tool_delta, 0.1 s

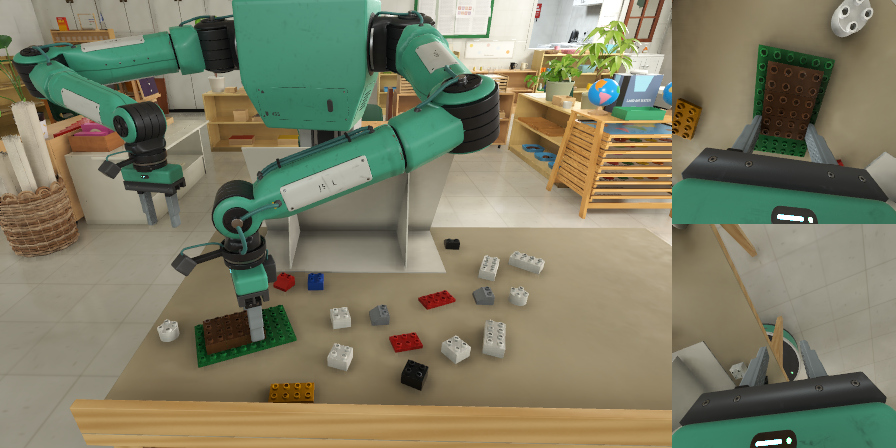R -377 363 753, 0 100 0, -98 0 22, 46. L -148 444 521, 0 100 0, -36 0 93, 63. Base. Camera 1211, -1 45 89, 100 1 0

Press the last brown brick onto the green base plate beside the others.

R501500500500500500500 L499500513500500500486 B500500500
